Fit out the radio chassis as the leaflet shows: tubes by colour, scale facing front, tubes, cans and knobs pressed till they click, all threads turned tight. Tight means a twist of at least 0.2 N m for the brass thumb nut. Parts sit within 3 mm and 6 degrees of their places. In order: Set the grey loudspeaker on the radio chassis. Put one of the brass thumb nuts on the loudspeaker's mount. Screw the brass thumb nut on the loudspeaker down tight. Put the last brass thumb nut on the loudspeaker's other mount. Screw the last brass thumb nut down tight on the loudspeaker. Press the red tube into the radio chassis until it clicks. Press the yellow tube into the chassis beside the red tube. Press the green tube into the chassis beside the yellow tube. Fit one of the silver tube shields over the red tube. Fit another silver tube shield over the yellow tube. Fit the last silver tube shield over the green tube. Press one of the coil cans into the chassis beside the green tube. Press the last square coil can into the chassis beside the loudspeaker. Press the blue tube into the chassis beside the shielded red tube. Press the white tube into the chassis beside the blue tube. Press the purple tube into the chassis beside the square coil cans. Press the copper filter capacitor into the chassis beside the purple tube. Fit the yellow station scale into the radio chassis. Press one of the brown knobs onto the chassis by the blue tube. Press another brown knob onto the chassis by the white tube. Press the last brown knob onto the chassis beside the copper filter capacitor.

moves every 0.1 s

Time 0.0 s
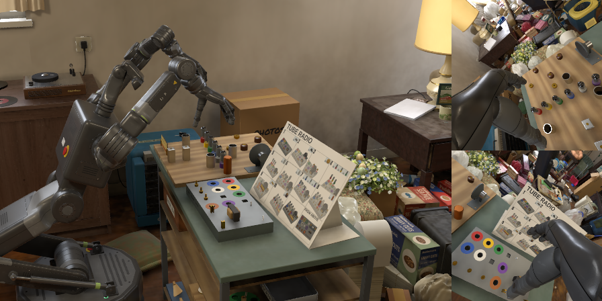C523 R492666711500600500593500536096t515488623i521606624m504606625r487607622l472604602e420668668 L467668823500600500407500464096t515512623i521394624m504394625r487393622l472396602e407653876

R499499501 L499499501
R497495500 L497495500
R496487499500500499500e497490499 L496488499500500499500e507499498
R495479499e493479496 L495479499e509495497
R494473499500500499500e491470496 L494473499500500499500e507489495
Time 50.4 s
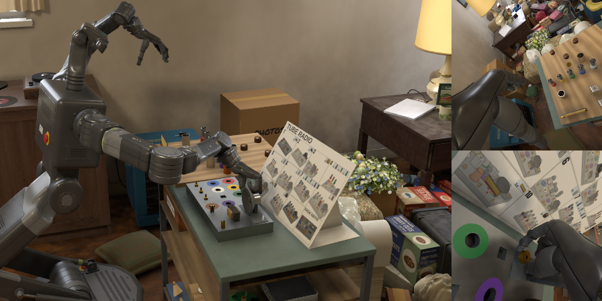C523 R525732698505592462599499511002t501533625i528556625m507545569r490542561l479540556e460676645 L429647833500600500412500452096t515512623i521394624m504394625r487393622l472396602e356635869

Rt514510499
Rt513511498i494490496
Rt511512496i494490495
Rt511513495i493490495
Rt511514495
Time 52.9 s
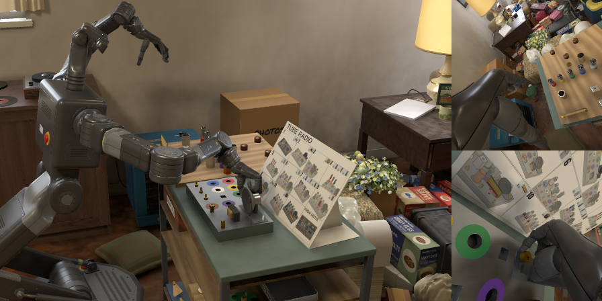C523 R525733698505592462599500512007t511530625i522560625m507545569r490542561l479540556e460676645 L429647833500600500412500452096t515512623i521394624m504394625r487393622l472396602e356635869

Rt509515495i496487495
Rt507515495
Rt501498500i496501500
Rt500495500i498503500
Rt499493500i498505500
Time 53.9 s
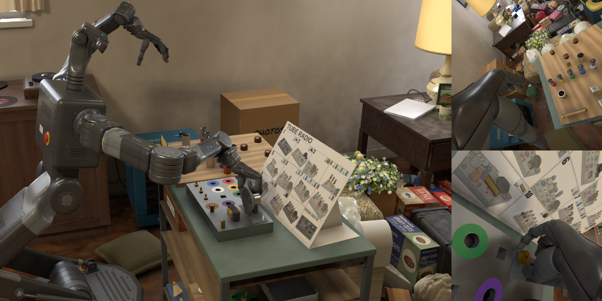C523 R525732697505592461599499511009t500529624i530562625m507545569r490542561l479540556e459676645 L429647833500600500412500452096t515512623i521394624m504394625r487393622l472396602e356635869

Rt501511499i500490498
Rt509513499i493487497
Rt512514498i492486495
Rt514510500i494490497
Rt514510499
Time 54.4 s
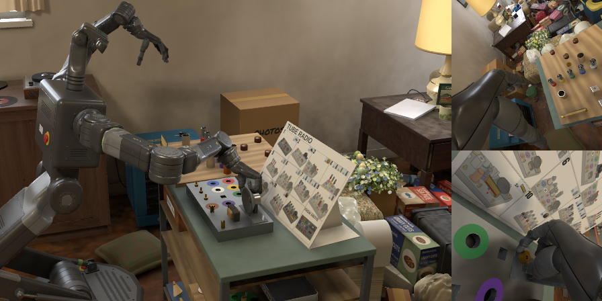C523 R525732698505592462599499512004t505532625i528556625m507545569r490542561l479540556e460676645 L429647833500600500412500452096t515512623i521394624m504394625r487393622l472396602e356635869

Rt513511498i494491496
Rt511512496i493491495
Rt511513495
Rt511514495i494489495
Rt510515495i495488495
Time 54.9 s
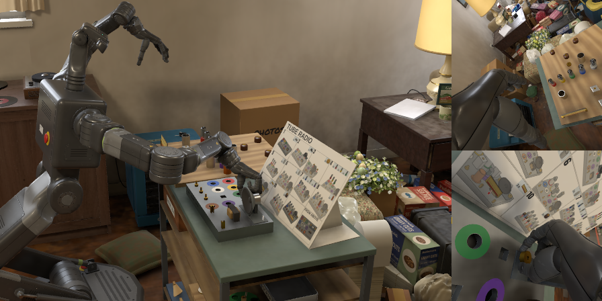C523 R525733698505592462599500512008t513530625i521561626m507545569r490542561l479540556e460676645 L429647833500600500412500452096t515512623i521394624m504394625r487393622l472396602e356635869

Rt508515495
Rt506515495
Rt499496500i497502500
Rt499493500i498505500
Rt497493500
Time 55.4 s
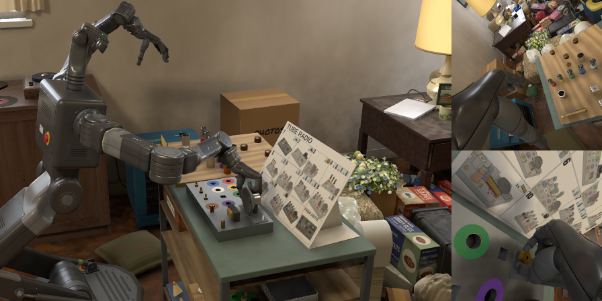C523 R525733698505592461599500512014t517526624i515566626m507545569r490542561l479540556e460676645 L429647833500600500412500452096t515512623i521394624m504394625r487393622l472396602e356635869

Rt493497500i505502500
Rt487502500i511498500
Rt485507500i515494500
Rt488508500i511492500
Rt497509500i503491499
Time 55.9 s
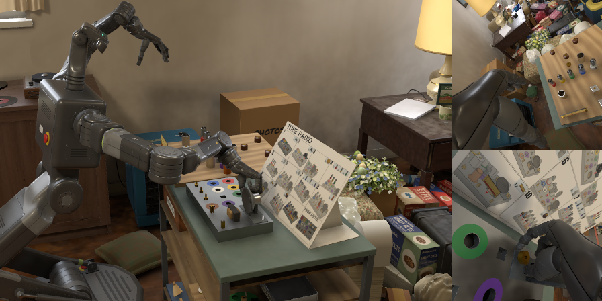C523 R525732697505592462599499511007t499531624i531560626m507545569r490542561l479540556e459676645 L429647833500600500412500452096t515512623i521394624m504394625r487393622l472396602e356635869

Rt507512499i496488497
Rt512514498i492486495
Rt514510499i493489496
hold
Rt512511498i494490496
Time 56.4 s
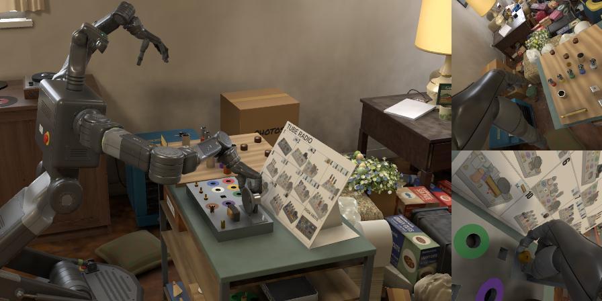C523 R525732698505592462599499512004t505532625i527556625m507545569r490542561l479540556e460676645 L429647833500600500412500452096t515512623i521394624m504394625r487393622l472396602e356635869

Rt511512497
Rt512513496i494490495
Rt512514495i494489495
Ri494488495
Rt509515495i495487495
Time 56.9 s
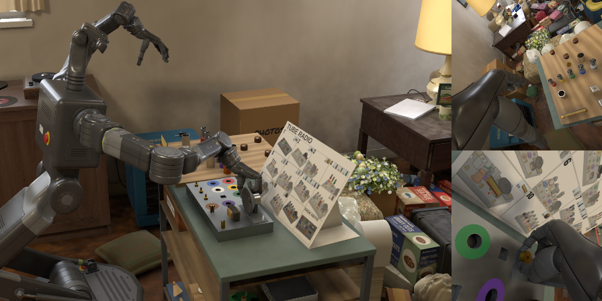C523 R525733698505592462599500512008t514530625i520561626m507545569r490542561l479540556e460676645 L429647833500600500412500452096t515512623i521394624m504394625r487393622l472396602e356635869

Rt507515495
Rt501498499i496501499
Rt500495500i498504500
Rt499494500i499505500
Rt495496500i503503500
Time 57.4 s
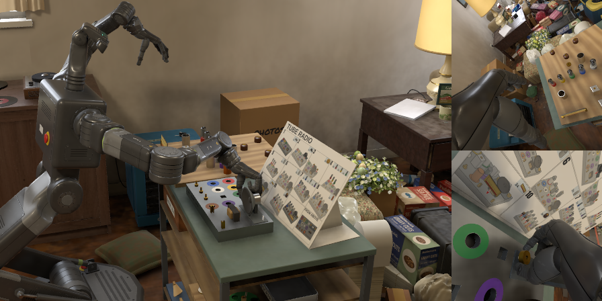C523 R525732697505592461599500511016t517526624i515567626m507545569r490542561l479540556e460676645 L429647833500600500412500452096t515512623i521394624m504394625r487393622l472396602e356635869

Rt489499500i509500500
Rt485504500i514495500
Rt486508500i513492500
Rt493509500i506491499
Rt503511499i498490498
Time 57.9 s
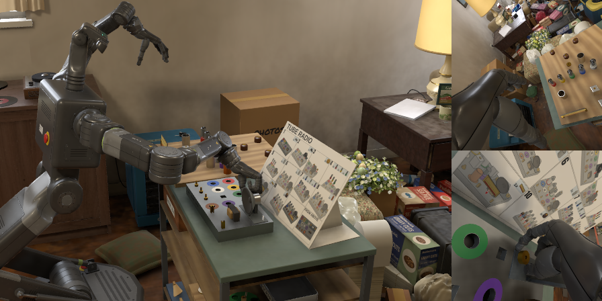C523 R525732697505592462599499511006t499531624i531560626m507545569r490542561l479540556e459676645 L429647833500600500412500452096t515512623i521394624m504394625r487393622l472396602e356635869

Rt511514498i493487496
Rt512514498i492486496
Rt514510499i494490496
Ri494490496
Rt513511497i494490495
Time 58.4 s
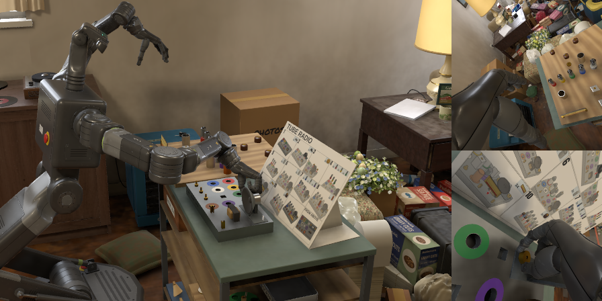C523 R525732698505592462599499512005t506531625i527557625m507545569r490542561l479540556e460676645 L429647833500600500412500452096t515512623i521394624m504394625r487393622l472396602e356635869

Rt512512496i494490495
Rt512513495i494490495
Rt511514495i494489495
Ri495487495
Rt507515495i496486495
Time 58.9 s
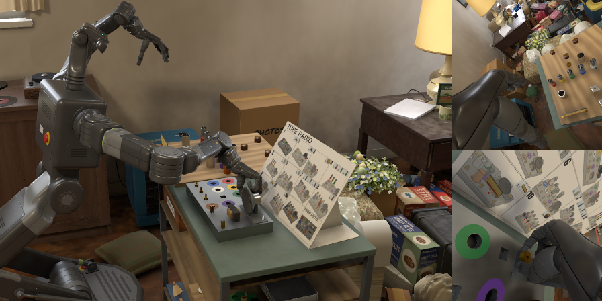C523 R525733698505592462599500512008t516530624i518562626m507545569r490542561l479540556e460676645 L429647833500600500412500452096t515512623i521394624m504394625r487393622l472396602e356635869

Rt506515495
Rt500496500i498503500
Rt498493500i499505499
Rt496493500i501504499
Rt491497500i506502500
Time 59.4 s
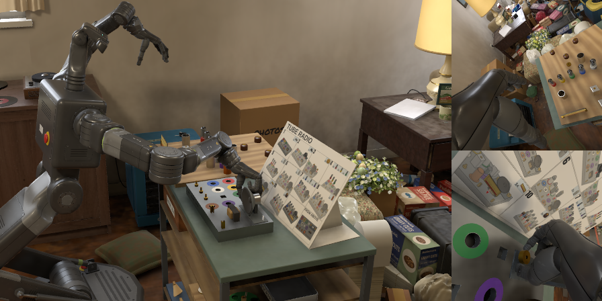C523 R525732697505592461599500511017t515525624i516567625m507545569r490542561l479540556e459676645 L429647833500600500412500452096t515512623i521394624m504394625r487393622l472396602e356635869

R499499500t486503500i512497500
Rt485507500i515493500
Rt490508500i510492500
Rt500510500i502491499
Rt508513499i494488497
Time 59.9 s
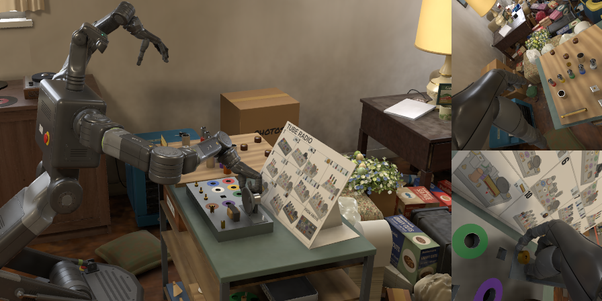C523 R525732697505592462599499511003t500533624i530557625m507545569r490542561l479540556e459676644 L429647833500600500412500452096t515512623i521394624m504394625r487393622l472396602e356635869

Rt512515498i492486495
Rt514510499i494489497
Ri494490497
Rt514510498i494490496
Rt511512496i493490495
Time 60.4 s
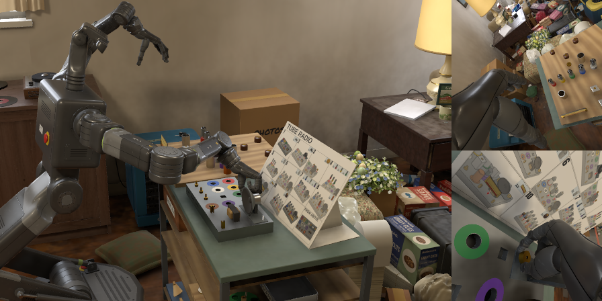C523 R525732698505592462599499512005t507531625i526557625m507545569r490542561l479540556e460676645 L429647833500600500412500452096t515512623i521394624m504394625r487393622l472396602e356635869

Rt511513496i493490495
Rt511514495
Rt510515495i495488495
Ri496487495
Rt506515495
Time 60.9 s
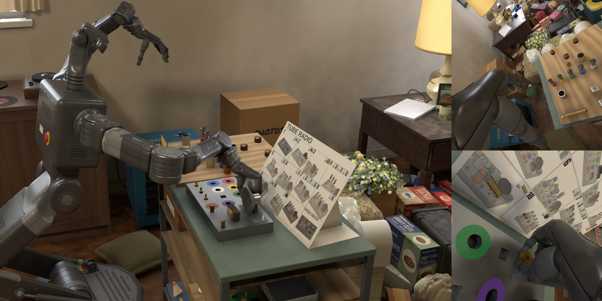C523 R525733698505592462599500512008t517531624i517562626m507545569r490542561l479540556e460676645 L429647833500600500412500452096t515512623i521394624m504394625r487393622l472396602e356635869

Rt500497500i497502500
Rt499494500i498504500
Rt498493500i499505500
Rt494496500i504502500
Rt489500500i511499500
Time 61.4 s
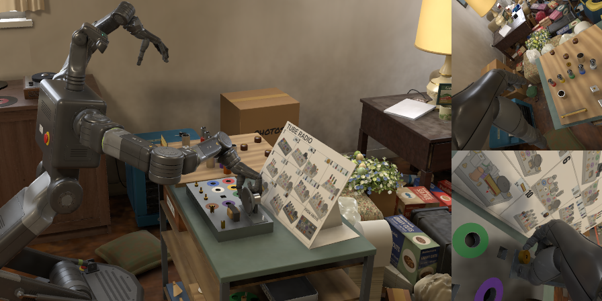C523 R525733697505592461599500511017t515525624i516567626m507545569r490542561l479540556e459676644 L429647833500600500412500452096t515512623i521394624m504394625r487393622l472396602e356635869

Rt485506500i515494500
Rt487508499i513492499
Rt495509500i505492499
Rt505512499i497489497
Rt511514499i492486496
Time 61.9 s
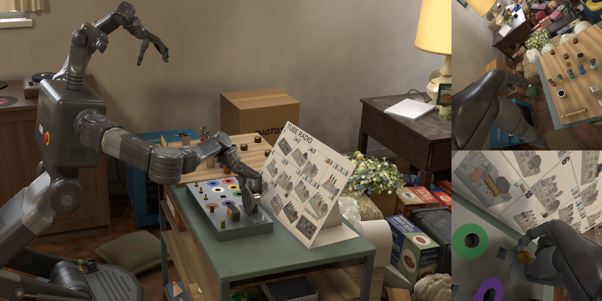C523 R525732697505592462599499511002t500534624i530556625m507545569r490542561l479540556e459676644 L429647833500600500412500452096t515512623i521394624m504394625r487393622l472396602e356635869

Rt514510499i493489496
hold
Rt513510498i493490496
Rt511512497
Rt511513496i493491495
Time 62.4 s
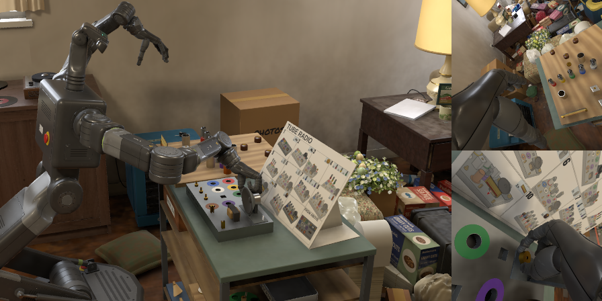C523 R525733698505592462599499512006t508531625i526557625m507545569r490542561l479540556e460676645 L429647833500600500412500452096t515512623i521394624m504394625r487393622l472396602e356635869

Rt511514495i494490495
Rt510514495i494489495
Rt509515495i495487495
hold
Rt501498500i497501500
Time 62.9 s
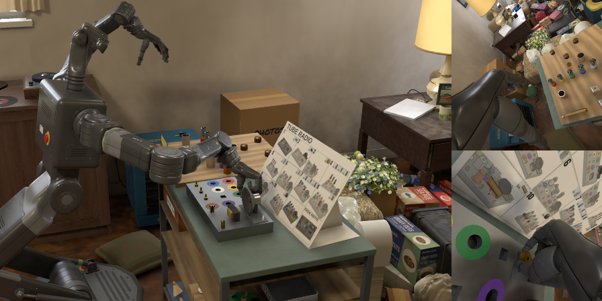C523 R525733698505592462599500512008t517531624i516562626m507545569r490542561l479540556e460676645 L429647833500600500412500452096t515512623i521394624m504394625r487393622l472396602e356635869

Rt500495500i499503500
Rt499493500i499505500
Rt497495500i502503500
Rt491499500i508500500
Rt485504500i513496500
